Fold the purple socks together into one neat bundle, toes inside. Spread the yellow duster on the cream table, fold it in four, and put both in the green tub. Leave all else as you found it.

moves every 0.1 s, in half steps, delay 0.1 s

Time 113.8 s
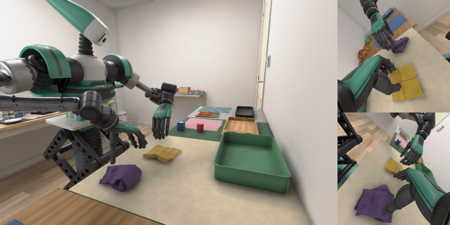C512 R459565387503600505553494584096t515488623i521601626m504606626r487607622l472603603e368506342 L488566430499600497531503595041t515481625i521425625m504425626r487424621l472422609e480536534

R478530472494500502500 L478534448500526498500
R487542483496500502500 L485540465498516498500
R493550492 L492542481498506500500
R498552498 L497542492
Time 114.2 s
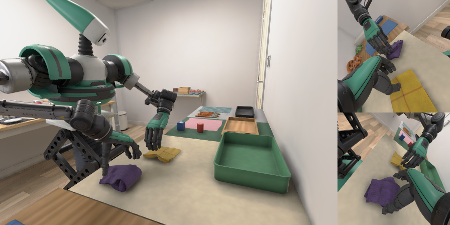C512 R455573382500600501553499585096t515488623i521601626m504606626r487607622l472603603e365504342 L484574420499600498546503589041t515481625i521425625m504425626r487424621l472422609e481539522

R500550502 L498538496500500500500
R502538500 L498530498
R500524500 L498518498
R500512500 L500508500
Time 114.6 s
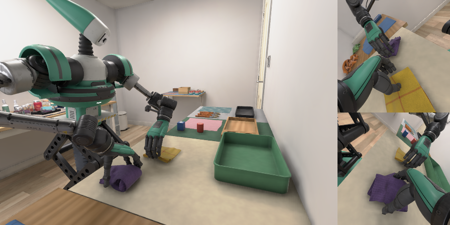C512 R455582382500600501553499585096t515488623i521602626m504606626r487607622l472603603e367508342 L483581420499600498546502589041t515481625i521425625m504425626r487424621l472422609e479542521

Ri500505498 L500502500
hold
Ri500506498
Ri500507498
hold
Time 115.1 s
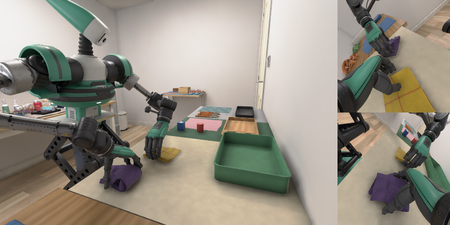C512 R455583382500600502553498585096t515488623i521603625m504606625r487607622l472603603e367508342 L483582420499600498546503589041t515481625i521425625m504425626r487424621l472422609e479542521

Ri500504498
Ri500503499
hold
hold
Rm501500499
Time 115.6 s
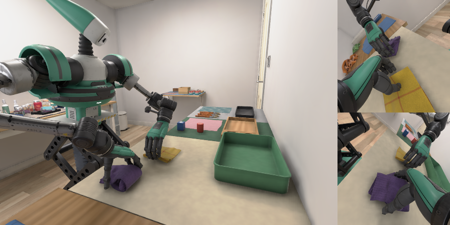C512 R455583382500600501553499585096t515488623i521608623m504606625r487607622l472603603e367508342 L483582420499600498546503589041t515481625i521425625m504425626r487424621l472422609e479542521

Ri500499500 L500500500
hold
Ri500498500
Ri500499501m500500501
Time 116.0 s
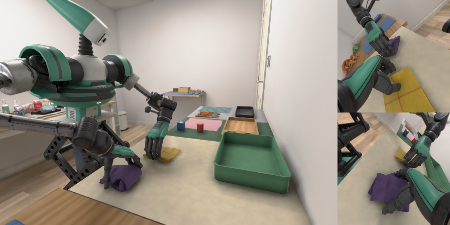C512 R455583382500600501553499585096t515488623i521608623m505606625r487607622l472603603e367508342 L483582420499600498546503589041t515481625i521425625m504425626r487424621l472422609e479542521

Ri500498501
hold
Ri501498501m499500500
hold
hold
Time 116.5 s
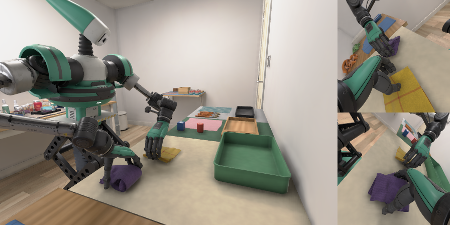C512 R455583382500600501553499585096t515488623i521607624m504606625r487607622l472603603e367508342 L483582420499600498546503589041t515481625i521425625m504425626r487424621l472422609e479542521

hold
Ri500498500
hold
hold
hold
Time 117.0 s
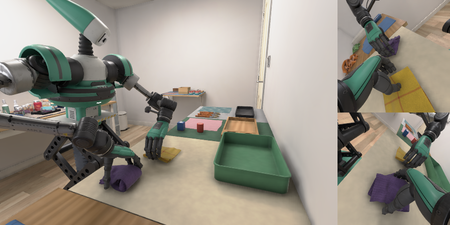C512 R455583382500600501553499585096t515488623i522605624m504606625r487607622l472603603e367508342 L483582420499600498546503589041t515481625i521425625m504425626r487424621l472422609e479542521

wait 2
Ri499498501
Ri499496501
Ri499495501
Ri500494501
Ri500494502
Ri500493503
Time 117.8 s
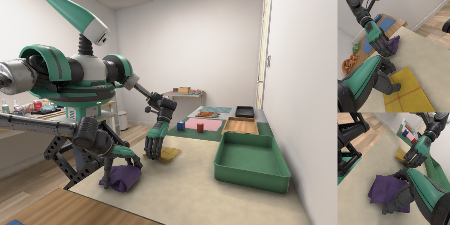C512 R455583382500600501553499585096t515488623i521601625m504606625r487607622l472603603e367508342 L483582420499600498546503589041t515481625i521425625m504425626r487424621l472422609e479542521

Ri500493502
Ri500495501
Ri500498500
Ri500501499
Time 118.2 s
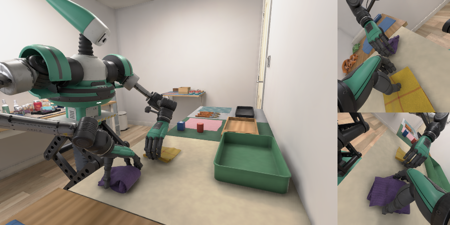C512 R455583382501600502553498585096t515488623i521596627m504606625r487607622l472603603e367508342 L483582420499600498546503589041t515481625i521425625m504425626r487424621l472422609e479542521

hold
hold
hold
Ri500499501
Ri500498501
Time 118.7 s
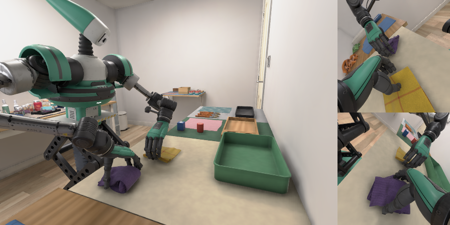C512 R455583382500600501553499585096t515488623i521597626m504606625r487607622l472603603e367508342 L483582420499600498546503589041t515481625i521425625m504425626r487424621l472422609e479542521

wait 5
Ri500499500
hold
Ri499500500
hold
Ri500499500
Ri500499500
hold
hold
hold
Ri500498501
hold
Ri501499500
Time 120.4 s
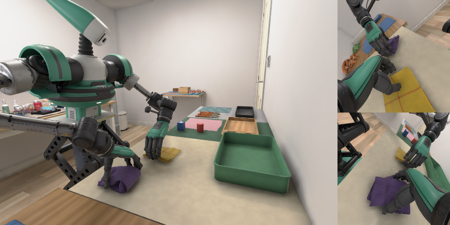C512 R455583382500600502553498585096t515488623i520597627m504606625r487607622l472603603e367508342 L483582420499600498546503589041t515481625i521425625m504425626r487424621l472422609e479542521

hold
Ri500501500
hold
hold
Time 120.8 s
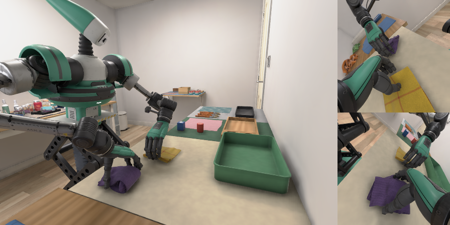C512 R455583382500600502553498585096t515488623i521597626m504606625r487607622l472603603e367508342 L483582420499600498546503589041t515481625i521425625m504425626r487424621l472422609e479542521

hold
Ri500501499
Ri500502499
Ri500503499
R500502500 L500502500
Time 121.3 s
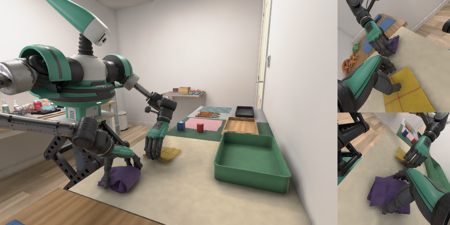C512 R455583382500600502553499585096t515488623i521598626m504606625r487607622l472603603e367508342 L483582420499600498546503589041t515481625i521425625m504425626r487424621l472422609e479542521

R500504500i500501500 L500504500
L500506500
R500504500i500499500 L500506500
R500506500 L500508500
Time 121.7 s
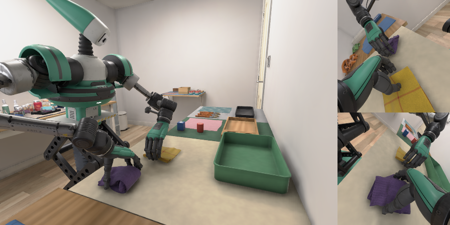C512 R455583382500600502553498585096t515488623i521600626m504606625r487607622l472603603e367509342 L483583419499600498546503589041t515481625i521425625m504425626r487424621l472422609e479542521

L500508500
Rt500511502i500494501m500494500r500494500l500495502 L500506500t500495500i500505500m500506500r500505500l500506500
R498506500t500517501i500490500m500489500r500488500l500491504 L502504504
Rt500516501i500489500m500488500r500488500l500490505 L502504506t500495500i500505500m500506500r500505500l500506500
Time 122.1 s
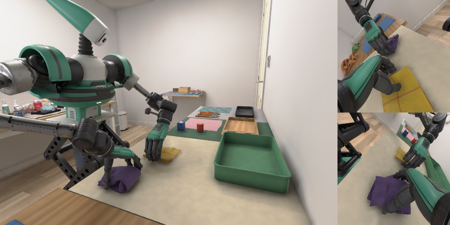C512 R455583382501600502553498585096t515490623i521599626m504605625r487606622l473601604e367509342 L483584419499600498546503589040t515481625i521426625m504426626r487425621l472424609e478543521

Rt500511500i500489500m500488500r500488500l500490503 L502504506t500495500i500505500m500506500r500504500l500505500
Rt500512500i500488500m500488500r500488500l500488501 L502504504t500495500i500505500m500506500r500504500l500505500
R500506496t500514500i500488500m500488500r500488500l500488500 L502504506i500505500m500506499r500504500l501505500
Rt500512500i500488500m500488500r500488500l499490500 L502504506t500495500i500505500m500506500r500504500l501505500
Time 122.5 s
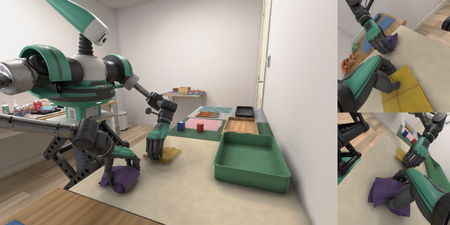C512 R455584382501600502553498585066t515508624i521588625m504590625r487589622l473585610e367509342 L484584421499600498546502589026t515475625i521434625m504434626r488431621l472431609e478543522

Rt500510500i500488500m500488500r500488500l499496500 L502506506t500495500i500505500m500506500r500504500l500505500
R498508498t500507500i500488500m500488500r500489500l500495500 L504506506t500495500i500505500m500505500r500504500l500505500
Rt500502500i501495500m500495500r500495500 L504506506t500494500i500506500m500506500r500504500l500505500
R498506498t500503500i501495500m500495500r500497500 L504506506t500494500i500506500m500506500r500504500l500505500
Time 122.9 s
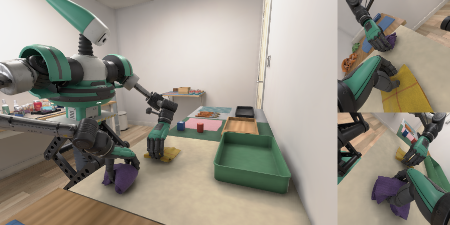C512 R455584382501600502553498585041t515520625i520576625m504576625r487574622l472575609e367509342 L484584422499600498546502589016t515471625i521439626m504441626r488437621l472438609e478542523

Ri500495500m500496500 L502508506t500494500i500507500m500506500r500504500l500505500
L502508506t500494499i500507499m500507499r500504500l500505500
R498508496t500507499i500497500r500496500l500496500 L502508506i500508499m500507499r500504500l500505500
Rt501519495i500492498m501495498r500495500 L505508508t500497499m500504499r500505500l500506500
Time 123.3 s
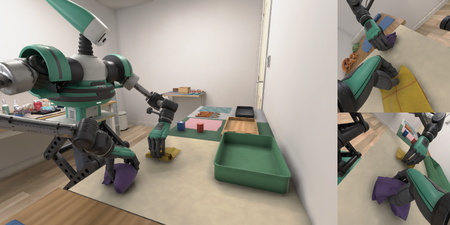C512 R455584382501600502553498585036t515521625i521573625m504571626r487571622l473573609e367509342 L485584423499600497546503589006t515466625i521444627m504447626r488442621l472444609e478542523

Rt502526492i500487497m501493497l500496500 L505508508t501485495i500510496m501505497r500509500l500505500
R500506498t502517495i500490498m500494498 L505508508t503473490i499516493m501508495r500509500
Rt501504499i500496500m500498500r500498500l500498500 Lt504465484i498519491m501510494
Rt501499501i500498501l500498500
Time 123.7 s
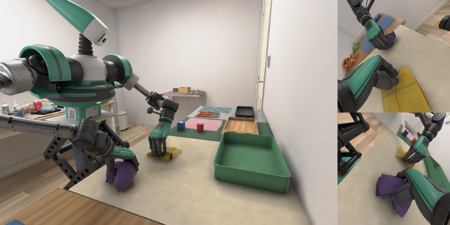C512 R455584382501600502553498585016t515536621i521568624m504567624r487567622l472569609e367509342 L485584424499600497546503589001t515464624i522447626m504449626r487451622l472450609e478542524

Rt500498501r500497500l500498500
Rt500498501i500499501m500499501l500498500
Rl500498500 Lt504469486
Rt500499500r500498500
Rm500499500l500498500
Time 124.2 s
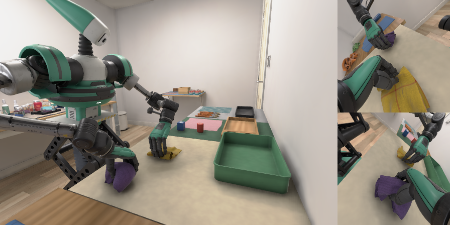C512 R455584382501600502553498585022t515530624i521567625m504567625r487564622l472565609e367509342 L485584424499600497546503589000t515462624i522447626m503448626r487453622l472451609e478542525

Lm502511494
Rt500500501i500501500 Lt504469485i497520491
hold
hold
Rr500499500
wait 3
R500498498498502500500 L502496504
R502484498498504500500 L505484508
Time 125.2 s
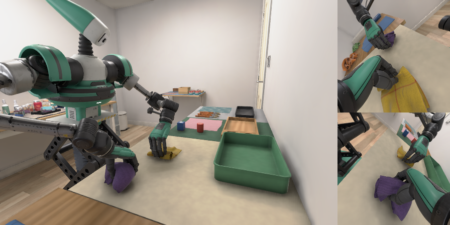C512 R455584382501600502553498585024t515528625i521567625m504566625r487562622l472564609e367509342 L485584424499600497546503589000t514462624i520447626m502448626r487453622l472451609e478542525

R506464500498508500500 L511464511500498500500
R512448501500512500500i500499500l500499500 L515446515500496500500
R518444505502514500500 L520438519500488500500
R526446502502516498500r500499499 L524442518500480502500
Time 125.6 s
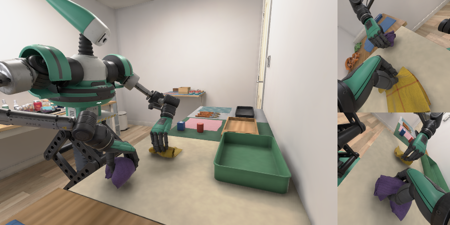C512 R456577382501600501558499582025t515528625i521569625m504566625r487562622l472564609e366506342 L488577426499600497545503589000t514462624i520447626m502448626r487453622l472451609e480540526

R534454503502514498500m500499500 L531450518498472502500
R542460501502514498500 L533456517498466502500
R544464503504514498500 L535458517498462502500
R544464503504514496500 L537458517498462500500
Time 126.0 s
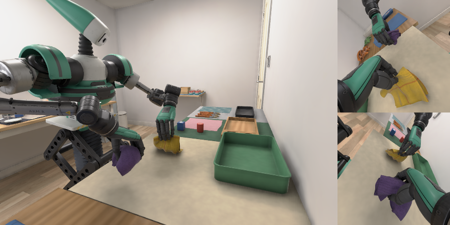C512 R463568383502600502566497575025t515527625i521568625m504566625r487562621l472563609e368506342 L493566430499600496527504596000t514462624i520447626m502448626r487453622l472451609e481537532

R548468502504514496500 L541464517498462500500
R556474502504516496500 L549470516498462500500
R566480501504518496500 L559478513496462500500
R574482498502520496500 L565486513496462500500
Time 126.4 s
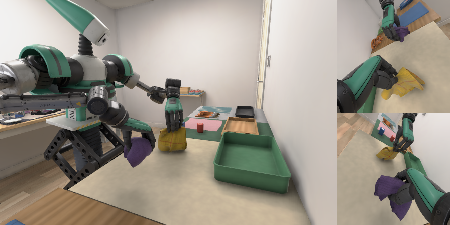C512 R473561383505600505573493568025t515527625i521568625m504566625r487562621l472563609e375510342 L502559433500600494500506600000t514462624i520447626m502448626r487453622l472451609e481534536

R578484498502520496500 L569490515496462500500
R578486498504520494500e557516508 L569490515496464498500
R574488498504520494500 L567490513496466498500
R566488499502520496500 L559492511496468498500
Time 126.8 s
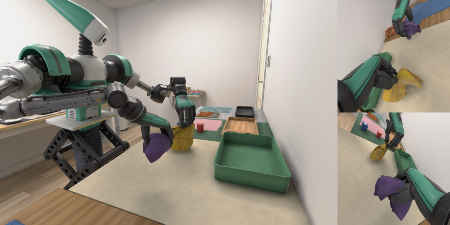C512 R489558382508599506582490556025t515527625i521568625m504566625r487562621l472563609e386515343 L516556436502600492473509596000t514462624i520447626m502448626r487453622l472451609e481533538

R550490500502514496500 L545494508496474498500
R532494499500510496500 L529496506498484498500
R516496499 L514496503500492498500
L504498502
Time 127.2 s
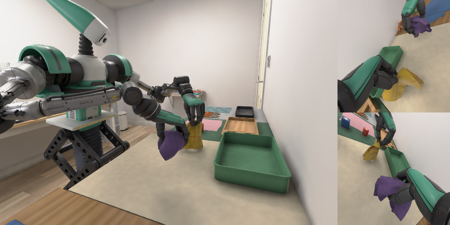C512 R501556382511599506587487547025t515527625i521568625m504566625r487562621l472563609e394517345 L526555438505599489456511589000t514462624i520447626m502448626r487453622l472451609e481533538

hold
hold
hold
hold
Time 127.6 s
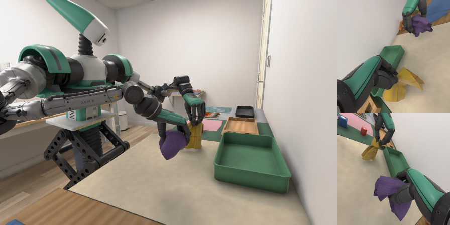C512 R501556382512599505588487546025t515527625i521568625m504566625r487562621l472563609e395517345 L527555438505599490455512589000t514462624i520447626m502448626r487453622l472451609e481533538

hold
hold
hold
hold
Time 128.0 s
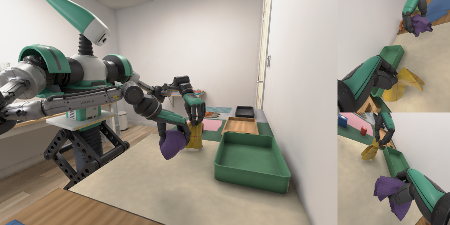C512 R501556382512599505588487546025t515527625i521568625m504566625r487562621l472563609e395517345 L527555438505599490455512589000t514462624i520447626m502448626r487453622l472451609e481533538

hold
hold
hold
hold
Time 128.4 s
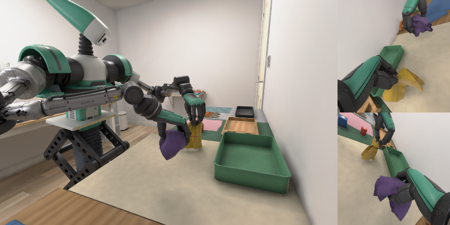C512 R501556382512599505588487546025t515527625i521568625m504566625r487562621l472563609e395517345 L527555438505599490455512589000t514462624i520447626m502448626r487453622l472451609e481533538

hold
hold
hold
hold
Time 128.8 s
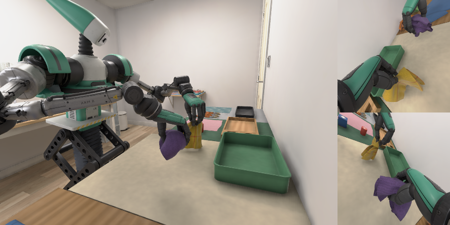C512 R501556382512599505588487546025t515527625i521568625m504566625r487562621l472563609e395517345 L527555438505599490455512589000t514462624i520447626m502448626r487453622l472451609e481533538

hold
hold
hold
R512498503502504500500 L508498499498496500500
